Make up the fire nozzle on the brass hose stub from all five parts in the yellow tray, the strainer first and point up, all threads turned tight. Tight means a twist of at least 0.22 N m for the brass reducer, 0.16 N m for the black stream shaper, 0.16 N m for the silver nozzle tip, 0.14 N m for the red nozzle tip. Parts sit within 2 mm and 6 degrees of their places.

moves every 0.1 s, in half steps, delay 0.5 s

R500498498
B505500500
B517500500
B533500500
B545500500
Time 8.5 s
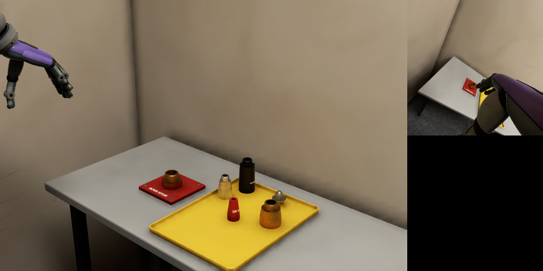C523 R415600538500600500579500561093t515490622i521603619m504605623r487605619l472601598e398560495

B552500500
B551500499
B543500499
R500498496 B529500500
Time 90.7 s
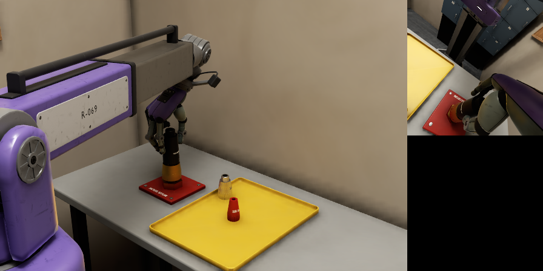C523 R481641570507600506425509435043t516518622i524577623m506576623r491532578l482532570e488587564

Rt500505499i499496499m500498499
Rt501516496i499493498m500494497r500499497l501500498
Rt502526493i498489497m499490496r500499496l502499496
Rt502521495i499491498m500491497r500499496
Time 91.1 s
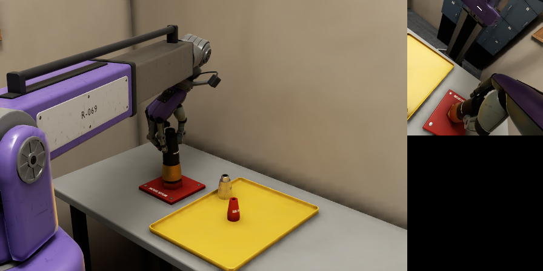C523 R481641570507600506425509435035t515519622i524569623m506570623r491532578l482532570e488587564

R500498498500504500500t502519495r500499496l502500496
R498498498500528500500r500499496l502500496
R498498498500556500500i498490498r500499496
R498498500500586500500m499491497r500499496l501499496
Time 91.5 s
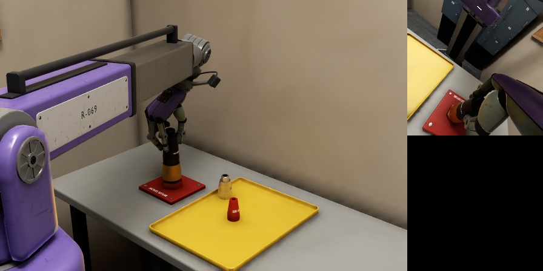C523 R481641570507600506425509435032t515520622i524566623m506568623r491532578l482532570e488587564

R498498500502608500500t503522493i498489497m499490496r500499496l500499496
R498498500502618500500t503524493i498487497m499488496r500499496
R498498500502622502500t504526491i498486496m500488495r500499496l500500498
R500498500502620502500r500499496l500501498
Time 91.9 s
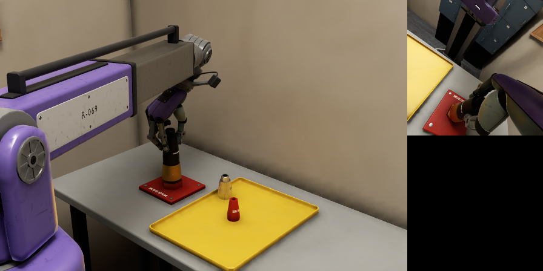C523 R481641570507600505421509440030t515521622i525566623m507568623r492530573l483531564e489587563

R500498500502622500500r500500496
R500498498502620500500r500500496
R500498498502622500500
R500498498502620500500
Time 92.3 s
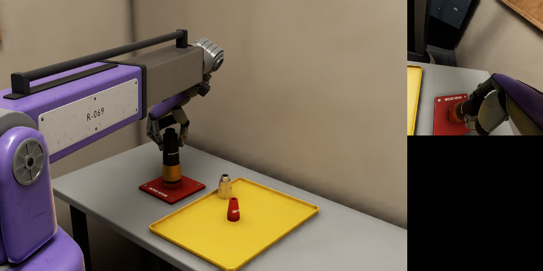C523 R481641570509600499401509504030t514522622i524566623m506568622r492529569l484530559e494587550

R500498496500620498500
R500498496500618498500
R500498496500620498500t506524492m499485495r500500498
R500498496500620498500
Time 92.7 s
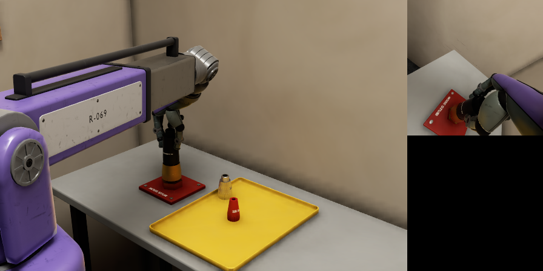C523 R481642571505600493436509577030t514522622i525566623m507568622r492529566l483531557e488587533

R500498496500622498500
R501498494500620498500
R501498494498622498500
R501498494498620500500
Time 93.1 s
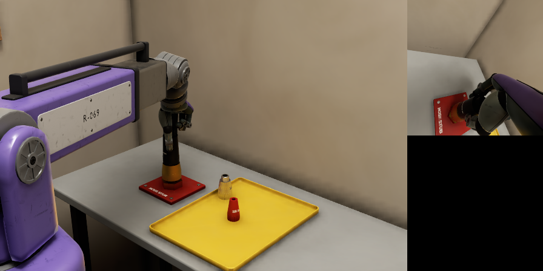C523 R481642571498600491514509599030t513523621i525567623m507569622r492528565l483531557e474586524

R498498496498618500500i496484496
R498498496498596500500
R499498494496572500500
R497498494498558502500t509524492i497484496
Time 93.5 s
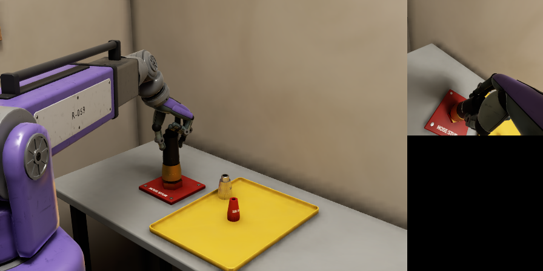C523 R482642571492600495576509564030t515523621i525567623m506569623r492528565l483531557e460586530

R497498494498554502500
R500496496500500500500
Rt513524492
R498498498
